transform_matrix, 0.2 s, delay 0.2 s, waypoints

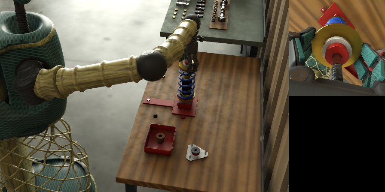R 794 2 269, 0 0 -100, 15 -99 0, 89. Base. Camera 280 -1698 1490, 13 77 -63, 98 -17 0
matrix: 0.989 0.146 -0.003 0.794 0.146 -0.989 -0.004 0.002 -0.004 0.004 -1.000 0.269; gripper: 0.089
base: 0.000 0.000 0.000

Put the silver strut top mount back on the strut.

matrix: 0.989 0.146 -0.002 0.794 0.146 -0.989 -0.003 0.002 -0.002 0.002 -1.000 0.266; gripper: 0.112
